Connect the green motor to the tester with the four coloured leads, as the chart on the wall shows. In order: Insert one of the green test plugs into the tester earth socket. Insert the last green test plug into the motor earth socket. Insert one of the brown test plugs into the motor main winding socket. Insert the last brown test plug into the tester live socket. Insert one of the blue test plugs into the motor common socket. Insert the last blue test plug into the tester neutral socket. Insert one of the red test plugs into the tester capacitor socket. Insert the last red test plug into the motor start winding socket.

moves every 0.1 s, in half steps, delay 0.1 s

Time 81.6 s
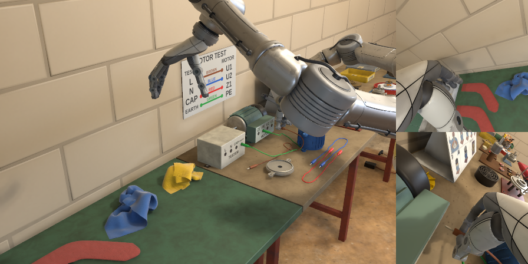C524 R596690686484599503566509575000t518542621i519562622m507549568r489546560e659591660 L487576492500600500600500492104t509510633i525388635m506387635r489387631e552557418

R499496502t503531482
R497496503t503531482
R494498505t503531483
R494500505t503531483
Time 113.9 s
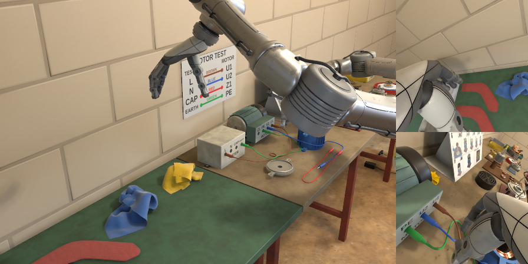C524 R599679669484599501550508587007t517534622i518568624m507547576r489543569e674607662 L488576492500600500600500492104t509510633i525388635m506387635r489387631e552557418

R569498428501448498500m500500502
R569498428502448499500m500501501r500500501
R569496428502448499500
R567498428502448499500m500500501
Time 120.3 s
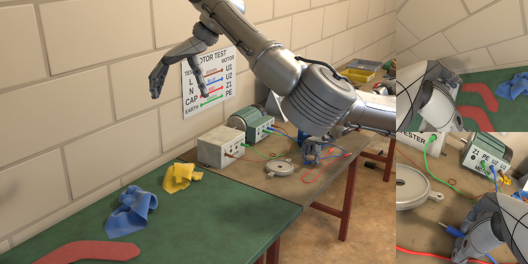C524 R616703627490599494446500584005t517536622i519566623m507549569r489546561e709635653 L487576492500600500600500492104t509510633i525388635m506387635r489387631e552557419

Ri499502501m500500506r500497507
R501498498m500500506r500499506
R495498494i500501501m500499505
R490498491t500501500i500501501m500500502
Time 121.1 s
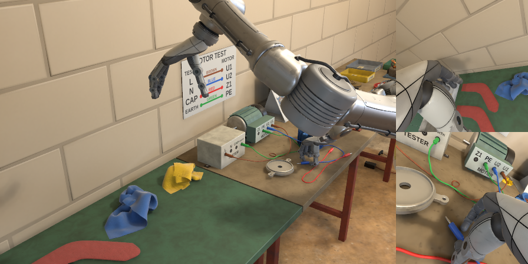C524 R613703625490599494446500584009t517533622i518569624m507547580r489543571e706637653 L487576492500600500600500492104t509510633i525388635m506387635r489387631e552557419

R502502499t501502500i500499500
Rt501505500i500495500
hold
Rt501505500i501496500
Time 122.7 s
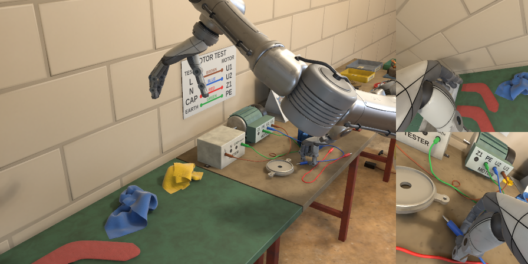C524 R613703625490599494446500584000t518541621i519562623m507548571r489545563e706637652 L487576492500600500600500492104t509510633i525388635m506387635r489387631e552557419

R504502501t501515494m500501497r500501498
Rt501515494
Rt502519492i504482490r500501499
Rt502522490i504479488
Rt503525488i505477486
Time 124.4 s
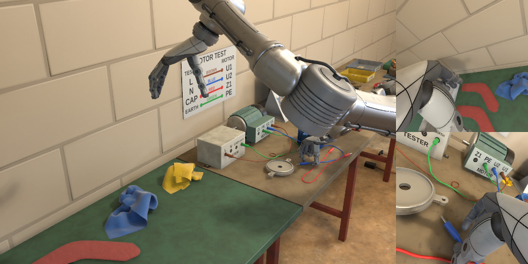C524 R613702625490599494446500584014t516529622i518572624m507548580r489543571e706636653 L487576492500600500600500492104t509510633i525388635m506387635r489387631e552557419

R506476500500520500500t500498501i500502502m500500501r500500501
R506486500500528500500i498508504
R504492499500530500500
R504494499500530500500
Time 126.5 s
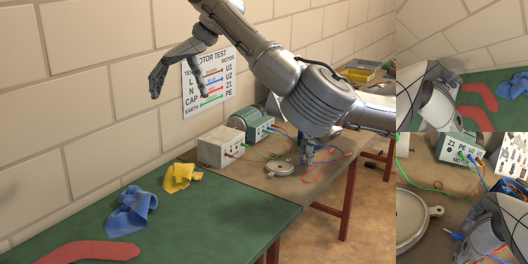C524 R609702623488599499488500599011t517532622i518570624m507547580r489543571e687642651 L487576492500600500600500492104t509510633i525388635m506387635r489387631e552557418

R502504501
hold
Rt500502500i500499500
Rt501504500i500496500
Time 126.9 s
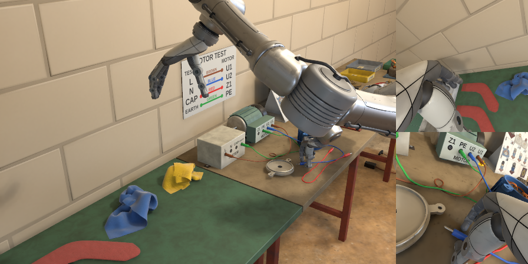C524 R609703623488599499488500599010t517532622i518569623m507547580r489543571e686641651 L487576492500600500600500492104t509510633i525388635m506387635r489387631e552557418

hold
Rt500504500i500496501
Rt500504500i500497501
Rt500504501i500496501
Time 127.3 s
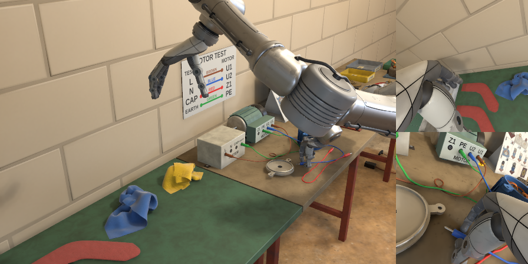C524 R609703623488599499488500599004t517536622i518566623m507547580r489543571e686641651 L487576492500600500600500492104t509510633i525388635m506387635r489387631e552557418

Rt501504501i501496501
Rt500500501i500496501
Rt501507497i501494497
R502504499t502520490i503482489m500500497r500501498
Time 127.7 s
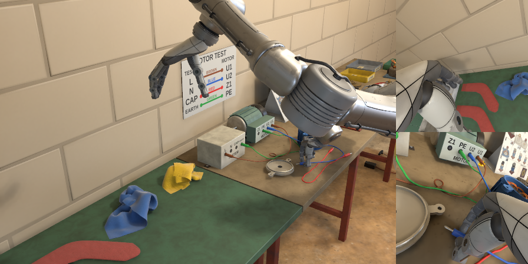C524 R609703623488599499488499599000t518538623i519563624m507547580r489543571e686641651 L487576492500600500600500492104t509510633i525388635m506387635r489387631e552557418

Rt504531482i506473480r500500497
Rt504533482i504471479m500500496r500500497
Rt504531483m500500497r500500497
Rt504531484i505471479m500500497r500500497
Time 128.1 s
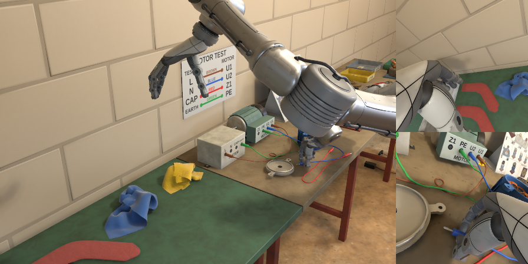C524 R609703623488599499488500599000t518542620i520562622m507547576r489543568e686642651 L487576492500600500600500492104t509510633i525388635m506387635r489387631e552557418

Rt504531484m500500497r500500497
Rt504531484m500500497r500501497
Rt504531483m500500497r500501497
R502498501t504531483m500500497r500501497
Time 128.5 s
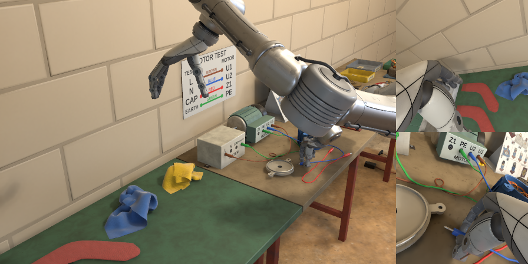C524 R609703623488599499488500599000t518542621i520562622m507547572r489544564e686642651 L487576492500600500600500492104t509510633i525388635m506387635r489387631e552557418

R502486501t504531483m500501497e489484509
R502470501t504531483r500501498e478464519
R501444502500502500500t504531483m500501498e467440528
R496424505500506500500t504531483r500502499e457424531
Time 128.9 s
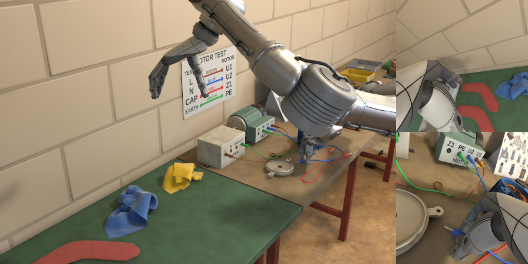C524 R609699623488599499488500599000t518542621i519562622m507548568r489545561e685638653 L487576492500600500600500492104t509510633i525388635m506387635r489387631e552557419

R484420520500514500500t504531484e446414528
R467428536500524500500t504531484e437410523
R442456550499530498500t504531483e426424510
R420484552499534498500t504531483e410440494
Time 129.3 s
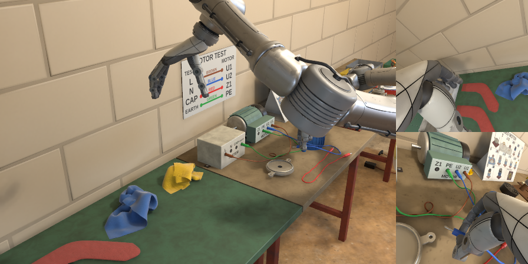C524 R604684629487599501501499600000t518542621i519562622m507548567r489547560e674621659 L487576492500600500600500492104t509510633i525388635m506387635r489387631e552557419

R405498526500536500500t504530483e387452479
R399498495500534500500t504530484e373464463
R397496474500534500500t504530484e366470446
R397498466499534502500t504530484e369468435
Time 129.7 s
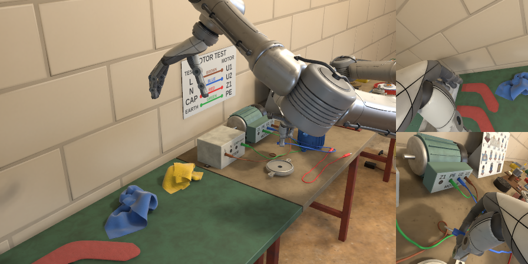C524 R583684632489599503527500596000t518542621i519562622m507548567r489547560e652610655 L487576493500600500600500492104t509510633i525388635m506387635r489387631e552557418

R402498459496534505500t504530484e383478428
R405498455492536506500t504530484e400486427
R408500452489536509500t504530484e414504425
R411502455486534511500t504530484
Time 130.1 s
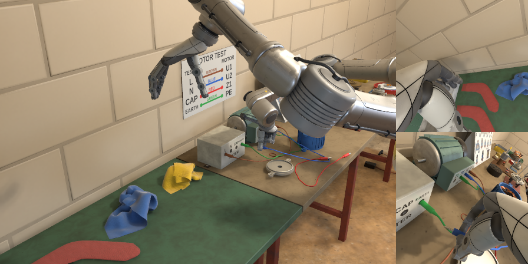C524 R561684623487599502551505586000t518542621i519562622m507548567r489547560e627605641 L487576492500600500600500492104t509510633i525388635m506387635r489387631e552557418

R422514475481530515500t504530484
R435526500478526519500t504530484
R455524518483516516500t504530484
R472516525490506512500t504530484
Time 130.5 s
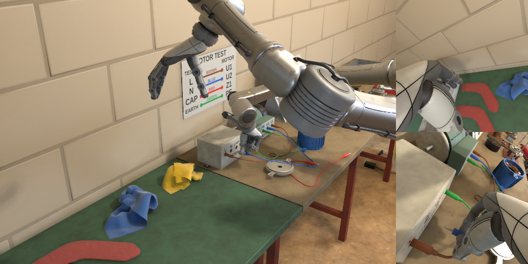C524 R544688619478597493567521571000t518542621i519562622m507548567r489547560e617610629 L487576492500600500600500492104t509510633i525388635m506387635r489387631e552557418

R489506518t504530484
R500500506499500504500t504530484
Rt504530484
Rt504530484
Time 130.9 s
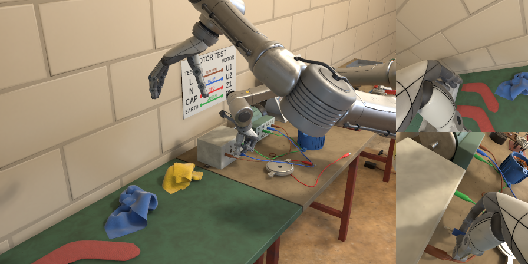C524 R541689621474596490567525569000t518542621i519562622m507548567r489547560e617611628 L487576492500600500600500492104t509510633i525388635m506387635r489387631e552557418

Rt504530484
Rt504530484
Rt504530484
R504498501t504530484
Rt504530483
R504496501t504530483
Rt504530484
R504498501t504530484
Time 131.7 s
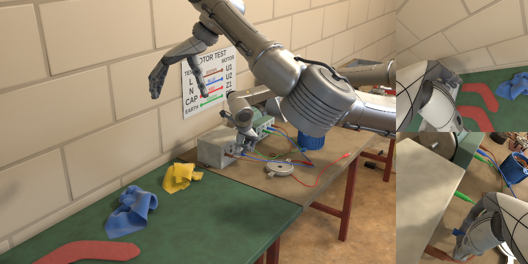C524 R541689621473596490567526570000t518542621i519562622m507548567r489547560e617611629 L487576492500600500600500492104t509510633i525388635m506387635r489387631e552557418

Rt504530484
R501498502t504530483
R497498503498500499500t504530483i507471478
R494496505t504530484
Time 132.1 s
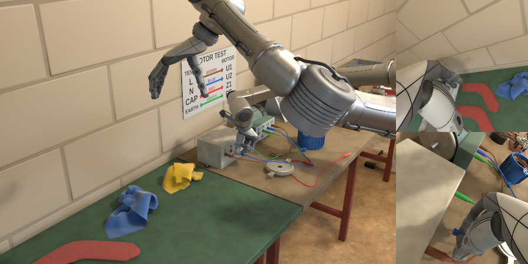C524 R541689622474596490567526570000t518542621i519562622m507548567r489547560e617611629 L487576492500600500600500492104t509510633i525388635m506387635r489387631e552557418

R494496507t504530484
R494496507500498500500t504530484
R495498509t504530484
R495498509t504530484
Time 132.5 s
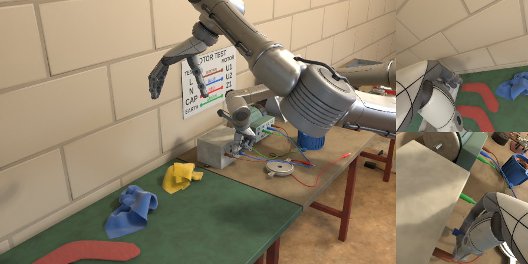C524 R539689623474596489567526570000t518542621i519562622m507548567r489547560e616611627 L487576492500600500600500492104t509510633i525388635m506387635r489387631e552557418

R496498507t504530484
R496498505t504530484
Rt504530484
Rt504530484
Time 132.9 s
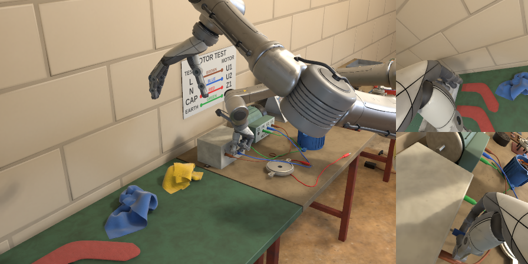C524 R538689624474596489567526570000t518542621i519562622m507548567r489547560e615611626 L487576492500600500600500492104t509510633i525388635m506387635r489387631e552557418

Rt504530484
Rt504530484
R501498504t504530484
R498498508t504530484
R493498508t504530484
R493500510t504530484
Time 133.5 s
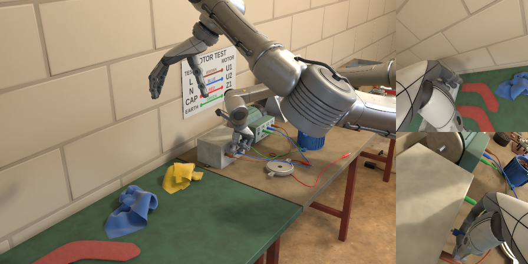C524 R537689624474596489567526570000t518542621i519562622m507548567r489547560e615611626 L487576492500600500600500492104t509510633i525388635m506387635r489387631e552557418

R493500510t504530484
R493498510t504530484
R492498514t504530484
R489498516t504530484
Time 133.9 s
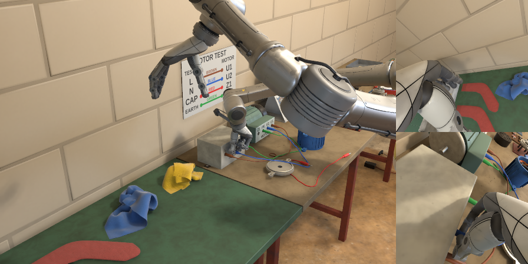C524 R536689625474596489567526570000t518542621i519562622m507548567r489547560e613611624 L488576492500600500600500492104t509510633i525388635m506387635r489387631e552557418

R487498515t504531483i507471479
Rt504531482
R495498509t504531483
R500498506t504531483
